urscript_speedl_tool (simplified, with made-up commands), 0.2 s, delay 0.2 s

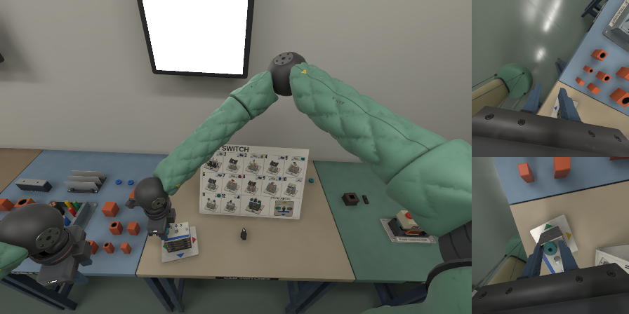R -202 687 354, 0 100 0, -4 0 100, 32. L -341 580 189, 0 100 0, -25 0 97, 33. Base. Camera 1681, 4 69 73, 100 -5 0

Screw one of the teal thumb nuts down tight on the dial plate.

right: speedl(in_tool([-0.001, 0.000, 0.003, 0.00, 0.00, 0.02]), a=5)
right: rq_move(210)
left: speedl(in_tool([0.000, 0.000, 0.000, 0.00, 0.00, 0.00]), a=5)
left: rq_move(178)
set_base([0.000, 0.000, 0.00])
